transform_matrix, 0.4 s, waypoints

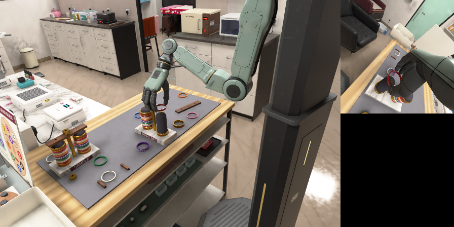R 378 247 192, 0 0 -100, -24 97 0, 54, tips 20 16 148, 27 89 150, 5 89 150, -16 83 145. Base. Camera -454 750 723, 71 -48 -51, -59 -80 -7
matrix: -0.972 -0.237 0.001 0.378 -0.237 0.972 0.005 0.247 -0.002 0.004 -1.000 0.192; gripper: 0.054; thumb: 0.020 0.016 0.148; index: 0.027 0.089 0.150; middle: 0.005 0.089 0.150; ring: -0.016 0.083 0.145
base: 0.000 0.000 0.000

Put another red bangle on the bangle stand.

matrix: -0.971 -0.237 0.016 0.378 -0.236 0.971 0.024 0.247 -0.021 0.020 -1.000 0.128; gripper: 0.039; thumb: 0.020 0.019 0.148; index: 0.027 0.088 0.150; middle: 0.005 0.087 0.150
